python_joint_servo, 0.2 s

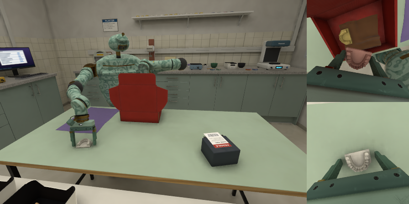R joints 88 10 -75 41 90 -89 60, 715 -156 14, 26 -1 -97, -5 -100 0, 97. L joints 116 54 -93 136 137 -109 71, 363 197 154, 0 0 -100, -71 -70 0, 71. Torso joints 247. Base. Camera 1409 140 487, -93 10 -35, 12 99 -2
right.servo_j([1.531, 0.180, -1.309, 0.713, 1.566, -1.553, 1.041])
right.gripper.move(0.097)
left.servo_j([2.032, 0.948, -1.624, 2.374, 2.397, -1.907, 1.247])
left.gripper.move(0.071)
torso.move(0.247)
base.move(0.000, 0.000, 0.000)

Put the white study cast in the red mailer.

right.servo_j([1.528, 0.178, -1.308, 0.704, 1.565, -1.542, 1.029])
left.servo_j([2.032, 0.946, -1.624, 2.370, 2.399, -1.908, 1.246])
left.gripper.move(0.065)
